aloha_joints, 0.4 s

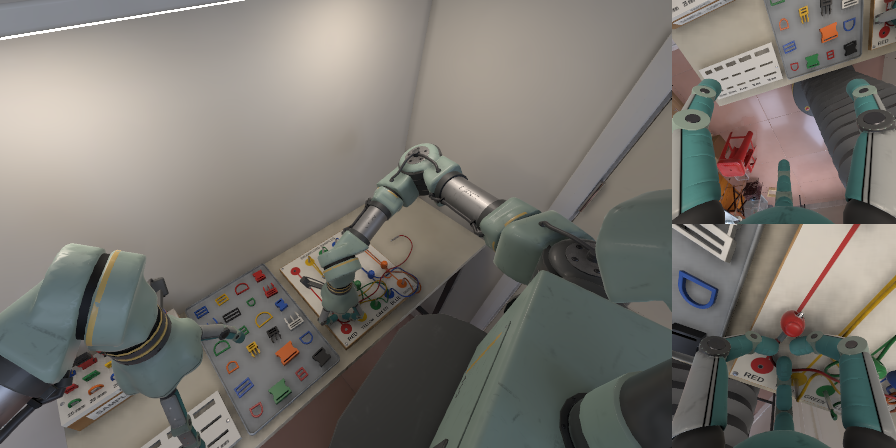R joints 80 36 -113 117 -134 81 -14, 391 -153 778, 0 0 -100, -21 -98 0, 15, tips 0 -15 132, 13 8 133, -13 8 132. L joints 110 42 -93 120 -108 112 -48, 405 172 1070, 0 0 -100, 0 -100 0, 142, tips 0 82 147, 71 -41 147, -71 -41 147. Torso joints 365. Base. Camera 159 149 1537, 43 -54 -73, -78 -62 -1
[1.927, 0.728, -1.618, 2.092, -1.888, 1.957, -0.846, 1.00, 0.000, 0.082, 0.147, 0.071, -0.041, 0.147, -0.071, -0.041, 0.147, 1.405, 0.622, -1.972, 2.044, -2.346, 1.421, -0.248, 0.10, 0.000, -0.015, 0.132, 0.013, 0.008, 0.133, -0.013, 0.008, 0.132, 0.365, 0.000, 0.000, 0.000]

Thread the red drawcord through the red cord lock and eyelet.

[1.927, 0.728, -1.618, 2.093, -1.887, 1.957, -0.846, 1.00, 0.000, 0.082, 0.147, 0.071, -0.041, 0.147, -0.071, -0.041, 0.147, 1.429, 0.636, -1.963, 2.005, -2.299, 1.413, -0.310, 0.11, 0.000, -0.016, 0.133, 0.014, 0.008, 0.133, -0.013, 0.008, 0.132, 0.365, 0.000, 0.000, 0.000]
